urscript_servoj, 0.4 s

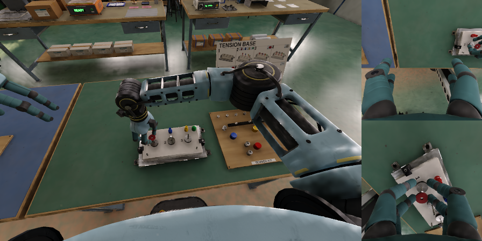R joints 90 0 -98 86 -89 82 -68, 397 92 102, 0 0 -100, 89 -45 0, 19, tips 19 -18 131, 19 17 131, -19 19 131, -19 -19 131. L joints 107 80 -77 113 -75 116 -53, 378 362 310, 0 0 -100, 0 -100 0, 112, tips 19 66 131, 19 -66 131, -19 -66 131, -19 66 131. Torso joints 687. Base. Camera 125 -7 568, 57 -8 -82, -13 -99 0
servoj([1.5712, 0.0046, -1.7044, 1.5007, -1.5601, 1.4328, -1.1809]) # right
rq_move(212) # right
set_thumb([0.019, -0.018, 0.131]) # right
set_index([0.019, 0.017, 0.131]) # right
set_middle([-0.019, 0.019, 0.131]) # right
set_ring([-0.019, -0.019, 0.131]) # right
servoj([1.8608, 1.3886, -1.3464, 1.9650, -1.3091, 2.0160, -0.9290]) # left
rq_move(0) # left
set_thumb([0.019, 0.066, 0.131]) # left
set_index([0.019, -0.066, 0.131]) # left
set_middle([-0.019, -0.066, 0.131]) # left
set_ring([-0.019, 0.066, 0.131]) # left
set_torso([0.687])
set_base([0.000, 0.000, 0.0000])

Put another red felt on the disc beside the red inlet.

servoj([1.5661, 0.0054, -1.7093, 1.4986, -1.5646, 1.4277, -1.1831]) # right
set_index([0.019, 0.018, 0.131]) # right
set_middle([-0.019, 0.009, 0.128]) # right
set_ring([-0.019, -0.009, 0.128]) # right
set_base([0.000, 0.000, 0.0001])
